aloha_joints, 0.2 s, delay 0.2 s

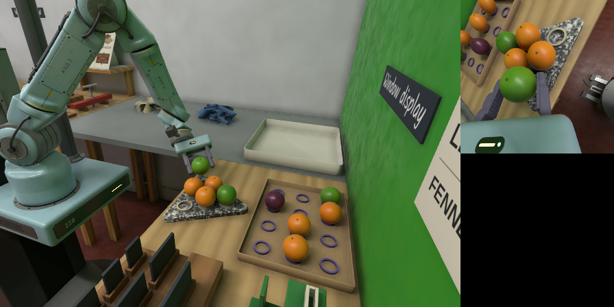R joints -22 34 21 129 -109 78 -29, 477 133 67, 58 -57 -58, -79 -58 -22, 51. Torso joints 475. Base. Camera 773 -408 426, -29 85 -45, 94 33 2
[-0.381, 0.587, 0.368, 2.250, -1.896, 1.361, -0.505, 0.71, 0.475, 0.000, 0.000, 0.000]

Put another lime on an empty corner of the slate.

[-0.384, 0.634, 0.352, 2.247, -1.934, 1.357, -0.457, 0.71, 0.475, 0.000, 0.000, 0.000]
